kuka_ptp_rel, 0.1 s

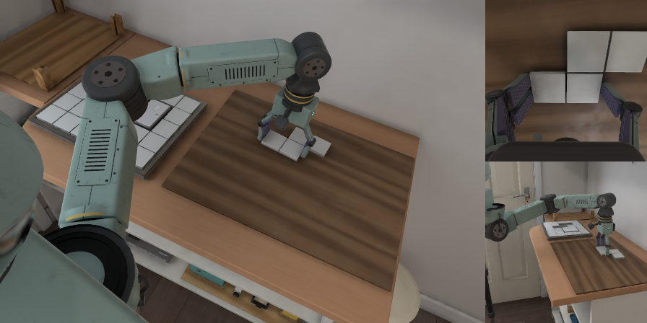R joints -44 100 82 93 80 98 128, 760 -28 20, 0 0 -100, 4 -100 0, 98. Torso joints 577. Base. Camera 185 -197 644, 57 27 -77, 54 -84 11

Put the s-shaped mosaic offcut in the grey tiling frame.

PTP_REL {A1 0.04, A2 0.39, A3 -0.35, A4 -0.23, A5 -0.38, A6 0.35, A7 0.07}
GRIP(88.6)
